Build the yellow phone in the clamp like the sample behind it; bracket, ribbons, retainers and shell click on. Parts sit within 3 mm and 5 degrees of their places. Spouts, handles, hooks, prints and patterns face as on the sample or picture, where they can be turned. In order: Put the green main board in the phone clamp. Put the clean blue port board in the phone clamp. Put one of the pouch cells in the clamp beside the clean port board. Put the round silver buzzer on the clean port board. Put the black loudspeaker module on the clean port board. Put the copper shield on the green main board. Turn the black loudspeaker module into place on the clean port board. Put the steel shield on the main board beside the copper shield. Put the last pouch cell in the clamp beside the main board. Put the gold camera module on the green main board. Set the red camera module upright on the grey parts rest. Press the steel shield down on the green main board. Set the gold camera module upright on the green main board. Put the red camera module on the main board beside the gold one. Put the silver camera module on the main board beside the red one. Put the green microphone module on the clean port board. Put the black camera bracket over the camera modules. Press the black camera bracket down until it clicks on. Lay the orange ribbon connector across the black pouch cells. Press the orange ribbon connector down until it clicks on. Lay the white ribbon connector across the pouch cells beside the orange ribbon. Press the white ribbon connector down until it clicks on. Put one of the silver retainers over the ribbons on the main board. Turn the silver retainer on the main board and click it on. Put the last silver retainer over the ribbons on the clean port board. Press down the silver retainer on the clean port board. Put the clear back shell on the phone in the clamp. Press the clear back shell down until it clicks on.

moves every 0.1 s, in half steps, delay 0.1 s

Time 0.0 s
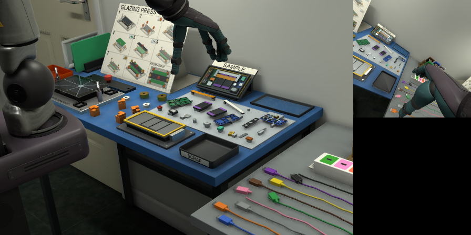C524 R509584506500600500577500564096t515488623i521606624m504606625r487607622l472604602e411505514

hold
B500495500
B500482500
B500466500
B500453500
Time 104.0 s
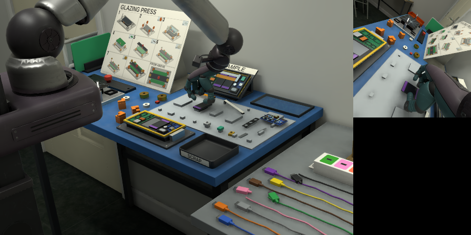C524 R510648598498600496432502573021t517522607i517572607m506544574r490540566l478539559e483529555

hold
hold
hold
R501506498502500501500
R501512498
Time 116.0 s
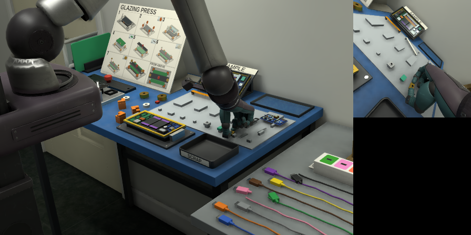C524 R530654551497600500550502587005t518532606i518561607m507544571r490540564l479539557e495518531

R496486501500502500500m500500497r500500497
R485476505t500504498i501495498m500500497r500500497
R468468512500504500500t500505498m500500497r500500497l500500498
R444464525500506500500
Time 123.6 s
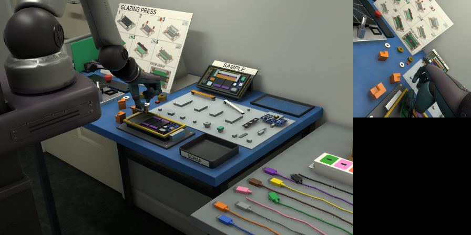C524 R469643590513599503539492592009t516530605i518564608m507544573r490540565l479539559e437508565

R506500532504454478500t501501501
R506500532502456477500r500500501
R506500532504454478500t501499501
R506502532504456478500t501499501
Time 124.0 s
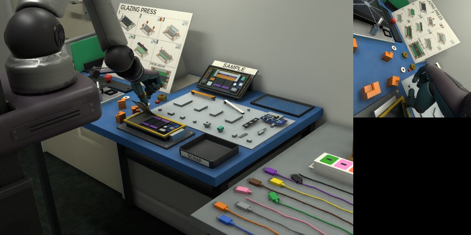C524 R471643596524597509514488598008t517531606i518564608m507544573r490540566l479539559e437510566

R504502531504454478500
R505502529502456477500e492524516
R506502532502456477500
R504504531502456477500
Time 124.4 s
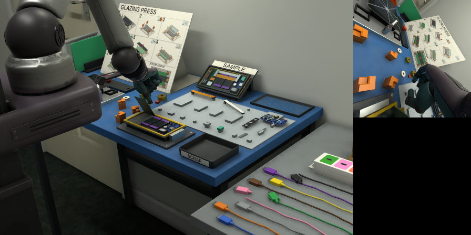C524 R472643601533593517488486598009t518530606i518564608m507544573r490540566l479539559e437514569

R506504532504456478500
R506506530504456478500m499500501
R506508530504456478500
R504510529502456477500
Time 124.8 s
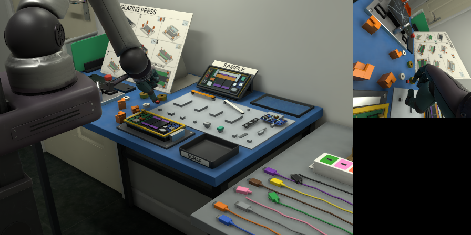C524 R473644607539588527462489592009t518530606i518564608m506544574r490540566l479539559e436518571

R506512530502456477500
R506512530502456477500
R506516530501456479500l500500501
R506520525502460482500e500540517
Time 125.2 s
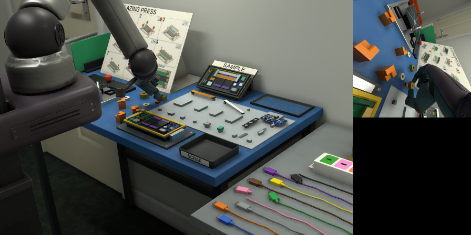C524 R474646613542583537440494580009t518530606i517565608m506544574r490540566l479539559e437522573

R505522523502464484500
R503526516503472486500
R502526511501480490500
R501520504
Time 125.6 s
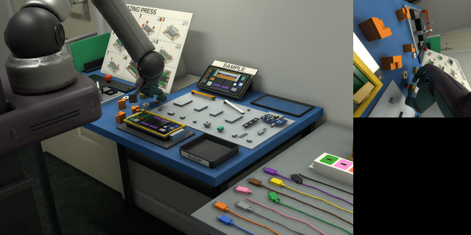C524 R475650617541579546425500566009t518530606i517565608m506544574r490540566l478539560e437528576

R501512503
hold
hold
hold
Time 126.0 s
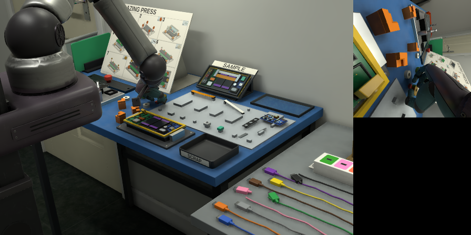C524 R475652618541578548423501564009t518530606i517565608m506544574r490540566l478539560e437531577

hold
R499498496501498498500
R499500496
R499502496
R499504497
R501506498
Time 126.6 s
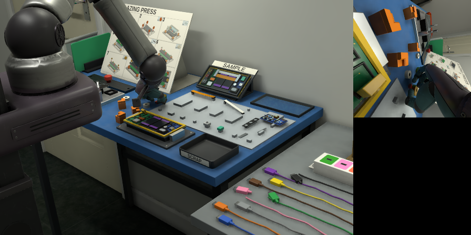C524 R475652618541578548423502563009t518530606i517565608m506544574r490540566l478539560e437532577

R501506498
hold
hold
hold
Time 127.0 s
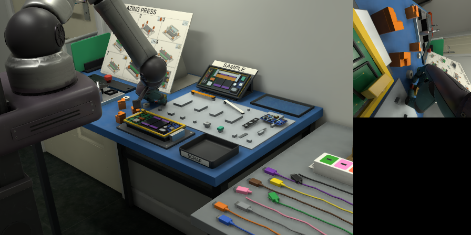C524 R475654618541578548423502563009t518530606i517565608m506544574r490540566l478539560e437533577

Rt500503500i501496500
Rt500505500i501495500
Ri501495500
Ri500495500
Ri500495500
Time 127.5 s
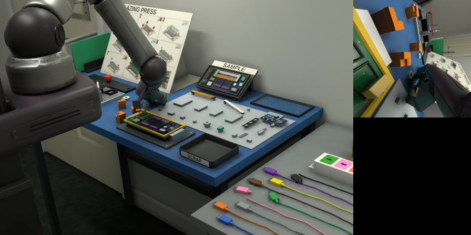C524 R475654618541578548423502563003t518534607i518560608m506544574r490540566l478539560e437533577

Rt500498500i500499500
Rt500499498i500498498m500500499r500500499l500500499
Rt500502497i501497497m501500497r500500497l501500497
Rt500503498
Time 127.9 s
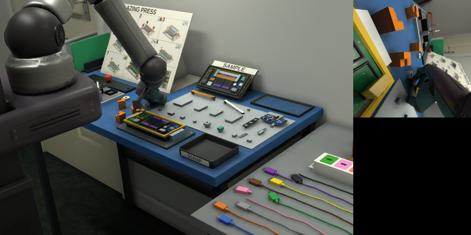C524 R475654618541578548423502563003t518533606i518558608m506544574r490540566l478539560e437533577

Rt501504499i501496499m500500497r500500497
Rm500500497r500500497l501500498
Rt500503499i500495498m500500497l500500498
Rt500504499m500500497r499500497l500500498
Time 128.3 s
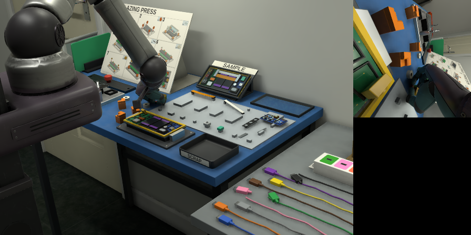C524 R475654618541578548423502563001t518534606i519557608m506544570r491540562l479539557e437533577

R501494498499500502500m500500497r499500497l500500498
R501486496499502504500i501495498m500500497l500501498
R505480498497506509500m500500497r500501497l500501498
R508478496495510515500
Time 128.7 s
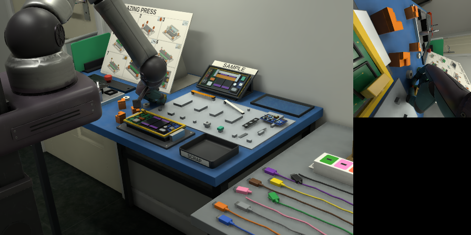C524 R475653618540578548423501563001t518534606i518557608m507544566r490540559l479540554e438532577

R512478496493514521500t500505498m500501498l500501498
R517478495493520527500
R521480495491524533500m500501498r500501499
R521482495489526536500
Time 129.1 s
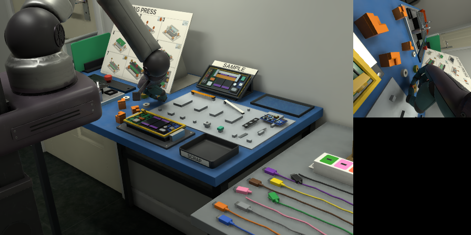C524 R477650617535583542427496569002t518534606i519557608m507545564r490541557l478541552e441528575

R523484495487526538500
R523488495486526540500r500502499
R523490495486526540500
R523490495486526540500e536500489
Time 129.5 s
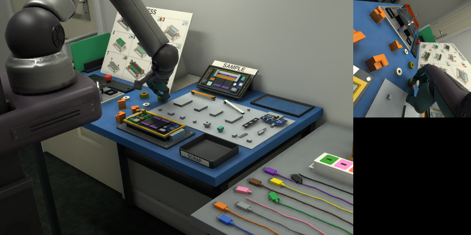C524 R480648616522592532440487579002t518534606i519557608m507545562r490542556l478541551e448525572

R524492493487528538500
R524492493489528538500
R524494493489528538500
R524494493488528540500
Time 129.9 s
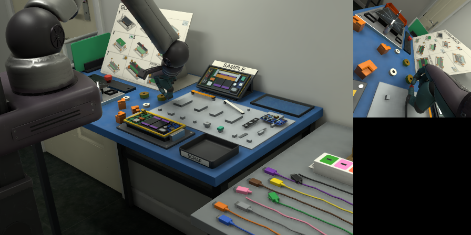C524 R483647616506597522456482588002t518534606i519557608m507545562r490543556l478541551e453525571

R523496495486526540500
R523498495486526540500
R524498493487526538500
R522500493487528538500
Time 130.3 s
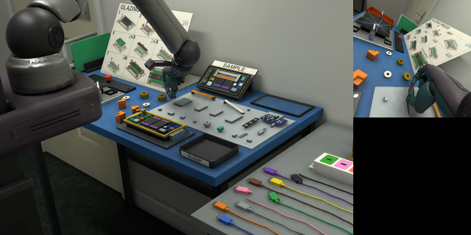C524 R486647615487598516474481595002t518534606i519557608m507545562r490543556l478541551e460526569

R524500493489528538500
R522500493488528540500
R524502492488528540500
R524504492486526540500
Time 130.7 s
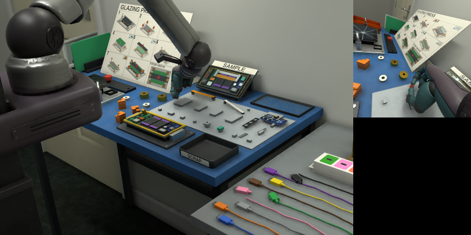C524 R489647614468594512493485599002t518534606i519557608m507545562r490543556l478541551e466529567

R522506493487526538500
R522508493487526538500
R519508494490524535500
R517508493491522531500
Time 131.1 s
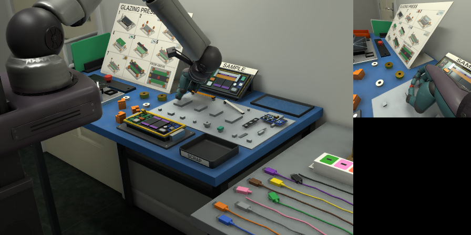C524 R492648613450586511510493599002t518534606i519557608m507545562r490543556l478541551e471534566

R513510494491518525500
R510510495494514517500
R506508496
hold
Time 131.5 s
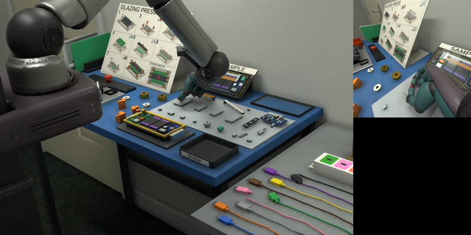C524 R494649613439578513521501598002t518534606i519557608m507545562r490543556l478541551e475538565

hold
R501500496499500502500
hold
hold
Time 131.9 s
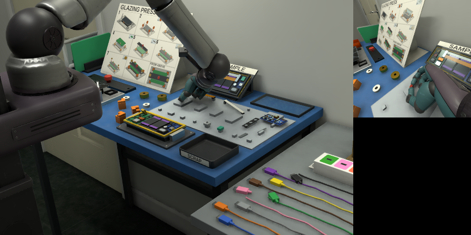C524 R494650613437577514523502597002t518534606i519557608m507545562r490543556l478541551e476539564

R499498497
hold
R499500497501496504500
R501502498502494505500
R501504498
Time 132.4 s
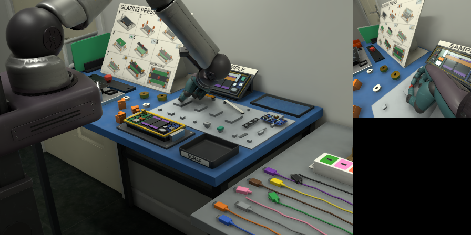C524 R494650612436576513522502598002t518534606i519557608m507545562r490543556l478541551e476539564

R501504498
R499504497
R499504497
R499504497499500502500
